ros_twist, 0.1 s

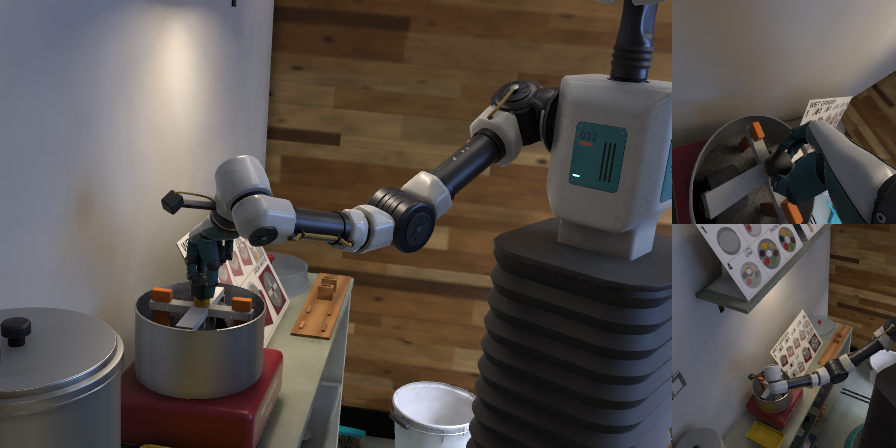R 561 -430 249, 1 0 -100, -32 -95 0, 28, tips 14 25 124, 24 69 125, 6 66 124, -10 43 56, -22 41 51. Base. Camera 1291 478 692, -73 -63 -27, -67 74 8

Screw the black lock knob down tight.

twist: {linear: {x: 0.003, y: 0.006, z: -0.001}, angular: {x: -0.04, y: 0.03, z: -0.23}}
gripper: {position: 0.013}
thumb: {thumb_x: 0.000, thumb_y: 0.000, thumb_z: 0.000}
index: {index_x: 0.000, index_y: 0.000, index_z: 0.000}
middle: {middle_x: 0.000, middle_y: 0.000, middle_z: 0.000}
ring: {ring_x: 0.000, ring_y: 0.000, ring_z: 0.000}
little: {little_x: 0.000, little_y: 0.000, little_z: 0.000}
cmd_vel: {linear: {x: 0.000, y: 0.000}, angular: {z: 0.00}}
